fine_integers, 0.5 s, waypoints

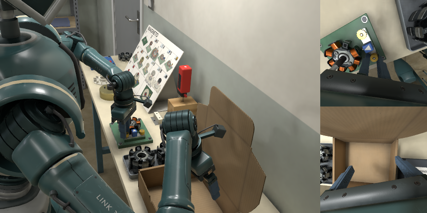R 417 -178 148, 36 10 -93, 26 -97 0, 110. L 323 233 46, 1 0 -100, -62 -78 -1, 19. Base. Camera 95 -741 720, 30 82 -49, 94 -33 3
41703,-17814,14849,-30104,-3971,-5780,11000,32307,23312,4589,-29601,10341,-59,1916,0,0,0

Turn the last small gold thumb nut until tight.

41699,-17811,14861,-30106,-3971,-5780,11000,32199,22994,4574,-31365,-1514,-169,2916,9,-1,-3
